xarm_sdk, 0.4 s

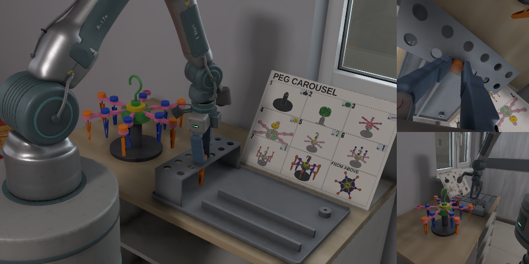R 496 -160 111, 13 2 -99, 99 8 13, 25. Base. Camera -744 -704 835, 82 37 -44, 43 -90 3
arm.set_servo_cartesian([496.0, -160.3, 110.7, 172.6, -0.3, 94.8])
arm.set_gripper_position(233)
base.move(0.0, 0.0, 0.0)

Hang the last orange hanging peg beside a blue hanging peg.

arm.set_servo_cartesian([496.1, -159.9, 196.3, 172.5, -0.2, 94.7])
arm.set_gripper_position(221)
